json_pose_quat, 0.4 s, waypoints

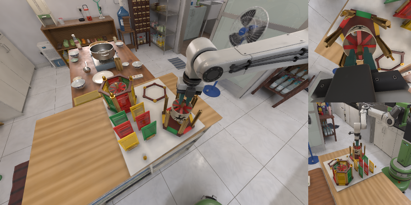R 707 -115 1028, 0 0 -100, 59 81 0, 23. Base. Camera 508 158 1403, 54 -31 -78, -49 -87 0
{"arm": {"position": [0.707, -0.115, 1.028], "rotation": [0.002, 0.309, 0.951, -0.001], "gripper": 0.023}, "base": [0.000, 0.000, 0.000]}

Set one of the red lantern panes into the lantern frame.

{"arm": {"position": [0.714, -0.093, 1.076], "rotation": [0.003, 0.341, 0.940, -0.001]}}
